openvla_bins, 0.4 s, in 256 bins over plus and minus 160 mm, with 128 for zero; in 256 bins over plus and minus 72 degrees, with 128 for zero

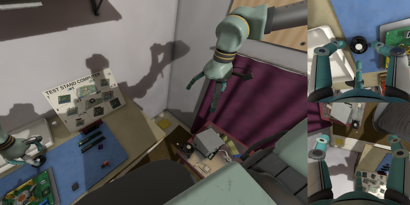R 220 -34 497, 0 70 71, -90 31 -31, 142, tips 0 -82 147, 71 41 147, -71 41 147. L -591 273 595, 0 70 71, 84 39 -38, 70, tips 0 43 147, 37 -22 147, -37 -21 147. Base. Camera 1475, 0 -70 -71

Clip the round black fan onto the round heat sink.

128 128 128 128 128 128 255 128 128 128 128 128 128 128 128 128 128 141 141 128 128 128 126 128 128 128 128 128 128 128 128 128 128 128 128
